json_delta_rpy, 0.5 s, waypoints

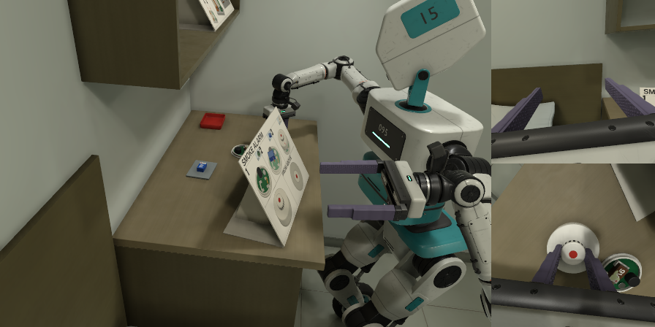R 316 -461 44, 0 0 -100, 95 31 0, 46. L 473 340 370, 96 -27 -7, -27 -96 7, 128. Base. Camera 802 949 814, -21 -84 -51, -97 22 4

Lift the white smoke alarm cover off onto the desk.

{"right": {"position": {"x": -0.6, "y": 0.7, "z": 3.2}, "rotation": {"roll": 0.0, "pitch": 0.1, "yaw": -0.7}, "grip": 0.52}, "left": {"position": {"x": -0.4, "y": -0.1, "z": 0.2}}}
